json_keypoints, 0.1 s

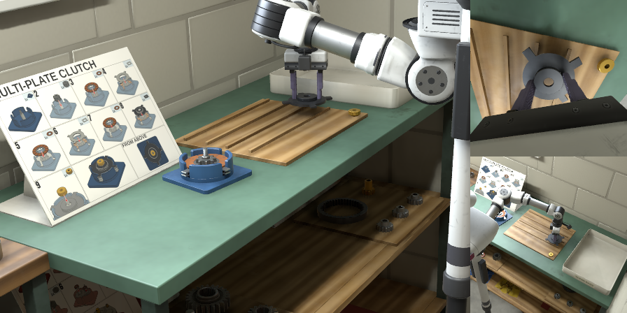R 708 -284 66, 0 0 -100, -91 -41 0, 56. Base. Camera -336 1479 649, 56 -76 -35, -82 -58 -6
{"arm": {"points": [707.3, -283.2, 186.2, 742.3, -268.2, 66.3, 673.1, -299.0, 66.1]}, "base": [0.0, 0.0, 0.000]}

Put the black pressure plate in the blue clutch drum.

{"arm": {"points": [706.6, -250.0, 210.2, 736.5, -235.7, 90.3, 677.7, -265.0, 90.1]}, "base": [-0.1, 0.1, 0.000]}
